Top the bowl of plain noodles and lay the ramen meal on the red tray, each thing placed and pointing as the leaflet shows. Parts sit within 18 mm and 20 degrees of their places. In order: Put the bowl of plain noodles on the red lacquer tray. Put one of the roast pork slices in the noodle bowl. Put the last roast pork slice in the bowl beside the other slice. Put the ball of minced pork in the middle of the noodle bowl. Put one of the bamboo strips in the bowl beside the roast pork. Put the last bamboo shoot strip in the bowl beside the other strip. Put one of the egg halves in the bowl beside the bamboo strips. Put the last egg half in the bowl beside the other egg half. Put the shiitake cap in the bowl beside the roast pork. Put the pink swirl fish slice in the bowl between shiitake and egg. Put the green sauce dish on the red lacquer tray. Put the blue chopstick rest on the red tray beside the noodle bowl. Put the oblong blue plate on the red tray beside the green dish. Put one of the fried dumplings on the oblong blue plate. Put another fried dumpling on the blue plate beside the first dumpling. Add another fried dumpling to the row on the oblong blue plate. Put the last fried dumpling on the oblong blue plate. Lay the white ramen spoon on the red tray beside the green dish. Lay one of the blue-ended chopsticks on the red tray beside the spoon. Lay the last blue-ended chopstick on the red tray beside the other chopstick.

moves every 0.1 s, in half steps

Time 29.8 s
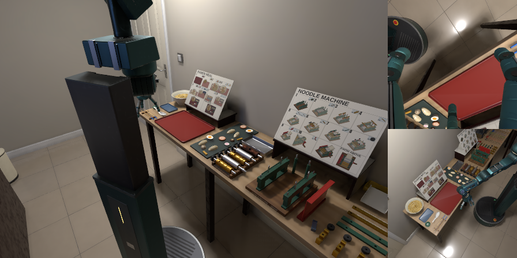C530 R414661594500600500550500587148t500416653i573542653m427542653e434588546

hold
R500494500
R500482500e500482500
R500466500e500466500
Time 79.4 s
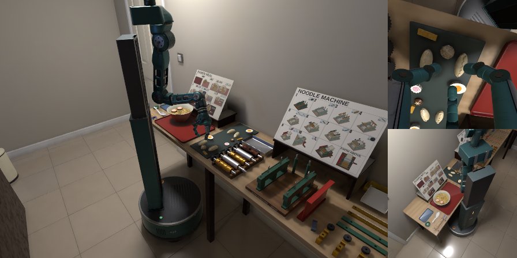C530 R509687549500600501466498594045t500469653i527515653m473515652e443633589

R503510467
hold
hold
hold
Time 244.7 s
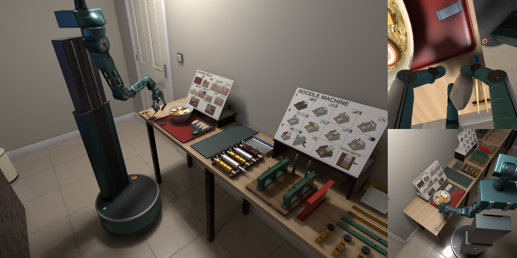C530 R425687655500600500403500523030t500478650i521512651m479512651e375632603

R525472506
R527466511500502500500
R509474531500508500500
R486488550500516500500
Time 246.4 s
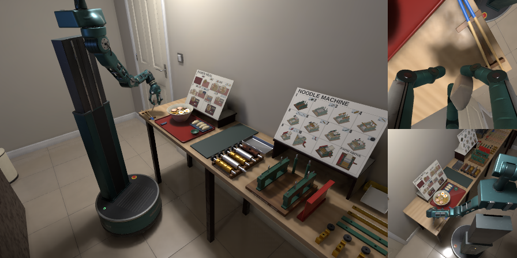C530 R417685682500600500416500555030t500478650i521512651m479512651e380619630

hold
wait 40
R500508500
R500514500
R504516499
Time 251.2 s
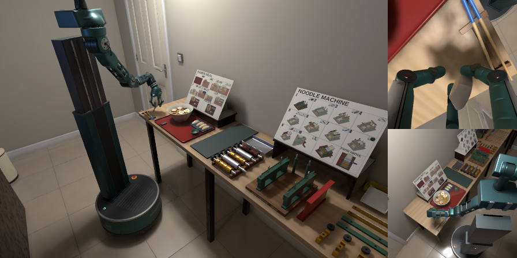C530 R419690680500600500416500555030t500478650i521512651m479512651e381619630

R520528484
R522534484
R520538484
R517540488
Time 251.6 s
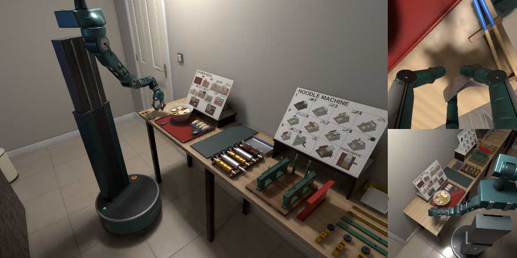C530 R423697677500600499416500555030t500478650i521512651m480512651e384619629

R514540491
R508536493
R504528494
R503520497t500502500i495497499m505497499
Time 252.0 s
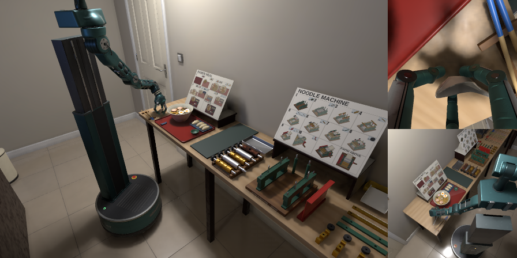C530 R425705675500600499416500555026t500478650i518511650m482510650e386616632

R502514499m503498499
R500508500t500497501i502501501m497501501
Rt500487501i512507502m487507502
Rt500481502i519511503m481511503
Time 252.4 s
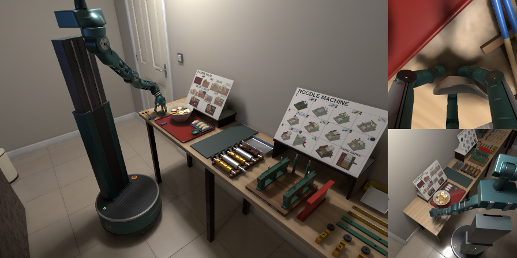C530 R425707675500600500416500555030t500474651i519511650m481511651e387614634

Rt500484501m484509502
Rm490506501
hold
hold
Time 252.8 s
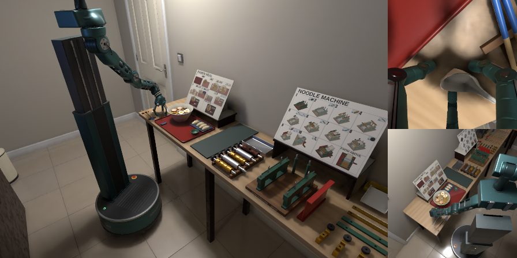C530 R425707675500600500416500555065t500459652i535520653m464521653e387614634

hold
hold
R503480501
R504460505
R501446504
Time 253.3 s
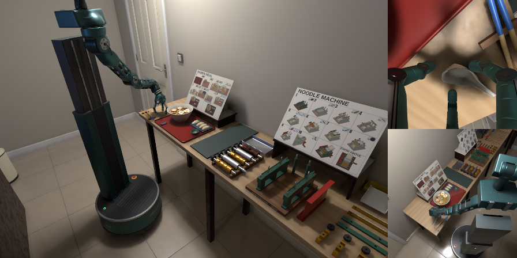C530 R426703676500600500416500555066t500459652i535520653m464521653e386616632

R496440501
R481452500
R465474502
R463498503
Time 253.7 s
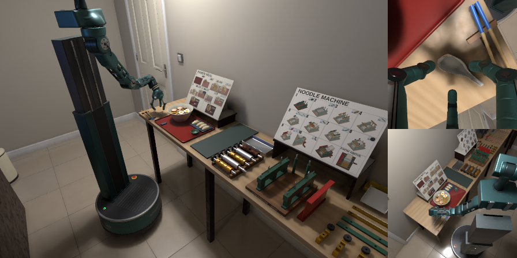C530 R421693676500600500416500555066t500459652i535520653m464521653e382621627

R473512503
R487522500
R496528499
R500528500
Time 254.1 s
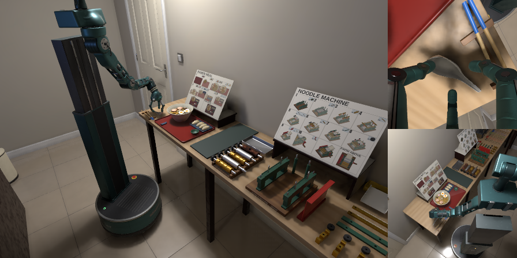C530 R418698676500600499416500555066t500459652i535520653m464521653e381621627

R500526500
R500522500
R500516500t500499500i501501500m499501500
R502494499502498499500
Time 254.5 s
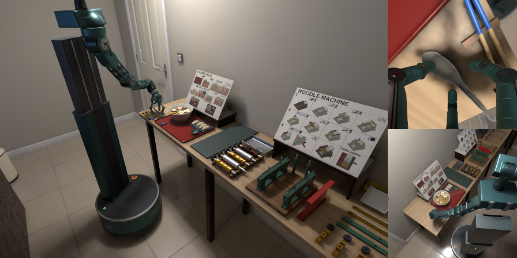C530 R418702676500600500416500554066t500458652i536521653m464521653e381619629

R504472501500490500500
R516458497500476500500
R529454492500462500500
R531462491500462500500
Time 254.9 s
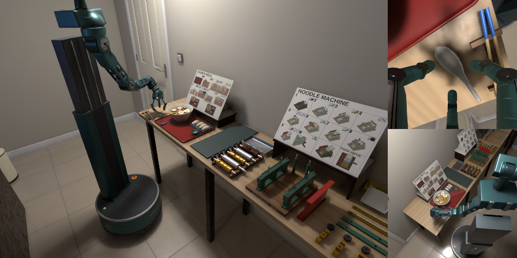C530 R423693675500600500407500536068t500458652i536521653m463521653e380623623

R526472495500470500500
R516486497500484500500
R506496498500494500500
hold
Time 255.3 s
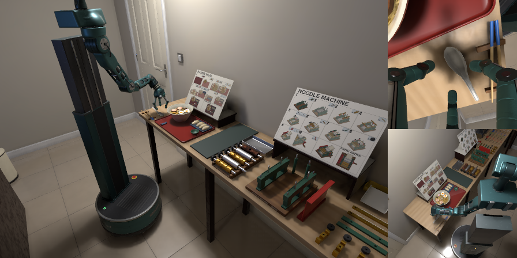C530 R425691675500600500404500526068t500458652i536521653m463521653e381624620

hold
R498526501500498500500
R497552499
R497560499
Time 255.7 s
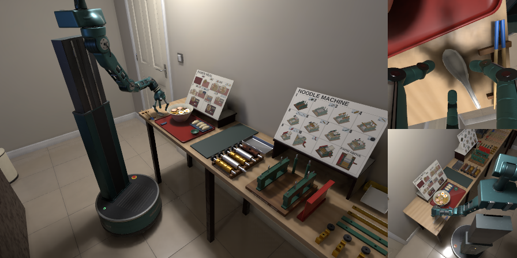C530 R425698675500600500403500525068t500458652i536521653m463521653e381624621

R500554500
R500542500
R500526500
R497512499
